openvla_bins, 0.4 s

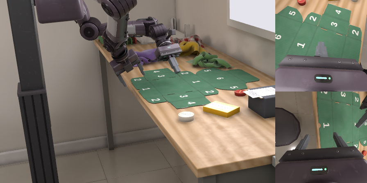R -18 -58 1798, 35 63 69, 85 -53 5, 80. L 172 -92 1875, 39 86 -34, -87 22 -44, 0. Base. Camera 585, -7 -95 -31

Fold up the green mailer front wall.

129 146 134 128 128 128 185 130 145 134 128 128 128 0 128 128 128
